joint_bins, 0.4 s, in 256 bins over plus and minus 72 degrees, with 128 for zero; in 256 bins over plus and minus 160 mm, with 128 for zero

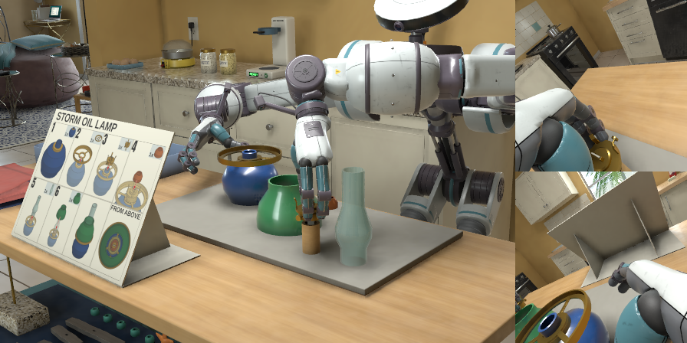R joints 0 75 37 131 -93 29 -114, 621 -311 957, 23 86 -45, 97 -26 0, 119, tips 22 -34 140, 30 151 138, 6 151 140. L joints 141 26 -97 91 67 -99 104, 860 70 972, 1 0 -100, -74 -67 -1, 50, tips 22 -23 153, 34 -93 155, 8 -94 154. Torso joints 274. Camera 1973 732 1418, -79 -55 -28, -56 82 -4

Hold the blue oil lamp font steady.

132 144 108 130 90 110 168 255 128 130 130 128 126 129 128 126 129 137 122 132 122 138 116 131 76 128 128 128 128 128 128 128 128 128 128
